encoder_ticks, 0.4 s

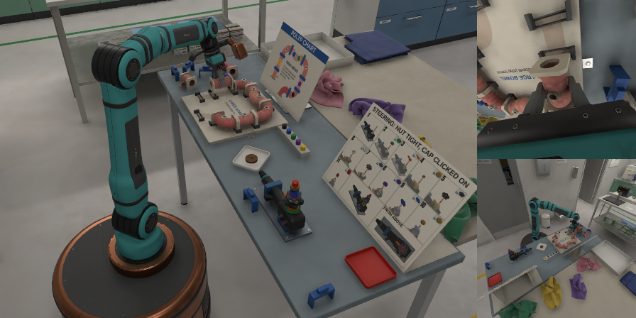R joints -23 1 104 -18 79 45, 631 166 924, 7 -30 -95, 32 91 -26, 42. Base. Camera -420 -1108 1848, 52 58 -63, 74 -67 0
1788,2059,3227,1843,2942,2561,42,0,0,2048

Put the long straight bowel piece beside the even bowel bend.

1793,2066,3232,1842,2930,2560,32,0,0,2048
